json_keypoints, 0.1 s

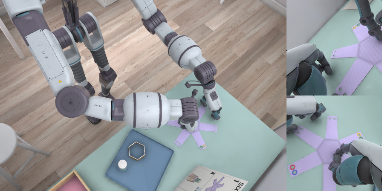R 688 68 856, -56 -2 -83, 80 23 -55, 0, tips 44 96 117, 40 137 149, 7 50 80. L 756 261 801, 9 11 -99, -97 22 -6, 29, tips 23 -24 133, 25 -92 135, 9 -54 93. Base. Camera 853 -400 1932, -31 35 -88, 68 73 6
{"right": {"points": [755.4, 70.6, 955.4, 679.8, 66.2, 861.8, 695.8, 70.8, 850.8], "thumb": [44.2, 95.6, 117.2], "index": [40.2, 136.6, 148.6], "middle": [7.4, 50.2, 80.1]}, "left": {"points": [745.5, 247.3, 920.0, 731.9, 265.9, 799.6, 779.8, 255.1, 802.6], "thumb": [23.1, -23.6, 133.4], "index": [24.7, -92.3, 135.2], "middle": [8.5, -54.1, 92.9]}, "base": [0.0, 0.0, 0.000]}

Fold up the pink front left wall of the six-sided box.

{"right": {"points": [755.4, 72.4, 949.1, 677.4, 66.6, 857.4, 693.1, 71.3, 846.0], "thumb": [44.6, 96.6, 117.0], "index": [42.1, 136.4, 148.8], "middle": [7.4, 50.2, 80.0]}, "left": {"points": [745.6, 250.1, 918.8, 732.2, 268.6, 798.5, 780.1, 257.9, 801.5], "thumb": [24.9, -23.4, 133.0], "index": [24.3, -92.4, 135.3], "middle": [8.5, -54.2, 92.7]}, "base": [0.0, -0.1, 0.000]}
